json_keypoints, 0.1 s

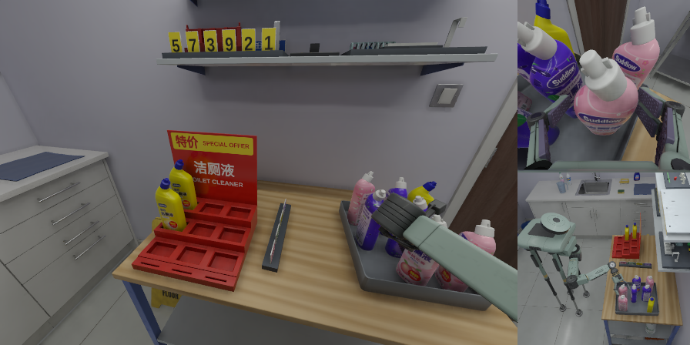R 765 -251 150, 54 -58 -61, -73 -69 0, 103. Base. Camera 241 34 557, 83 33 -46, 37 -93 0
{"arm": {"points": [699.7, -182.1, 223.2, 809.4, -209.2, 149.5, 719.7, -293.8, 150.1]}, "base": [0.0, 0.0, 0.000]}

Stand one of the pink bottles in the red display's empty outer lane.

{"arm": {"points": [699.6, -182.0, 223.0, 794.8, -222.7, 149.5, 734.3, -279.8, 149.8]}}
